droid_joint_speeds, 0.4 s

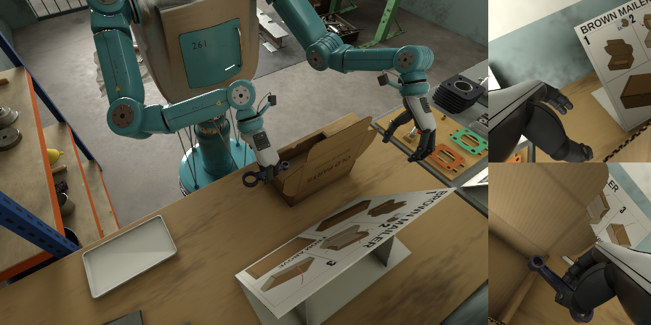R joints 62 17 -65 98 22 -93 67, 542 -50 117, -1 0 -100, 100 -6 -1, 14, tips 15 30 124, 20 59 125, 4 60 125. L joints 53 16 2 70 31 -76 3, 673 287 155, 8 -34 -94, -100 -4 -7, 68, tips 15 -5 124, 21 -88 126, 4 -89 125. Torso joints 294. Base. Camera 894 -293 722, -54 28 -80, 48 87 -3

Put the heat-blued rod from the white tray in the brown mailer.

[0.10, -0.56, -0.16, -0.56, -0.05, 0.25, -0.16, 1.00, 0.000, 0.000, 0.000, 0.000, 0.000, 0.000, 0.000, 0.000, 0.000, 0.00, 0.00, 0.00, -0.01, 0.00, 0.01, 0.00, 0.29, 0.000, 0.000, 0.000, 0.000, 0.000, 0.000, 0.000, 0.000, 0.000, 0.002, 0.000, 0.000, 0.000]
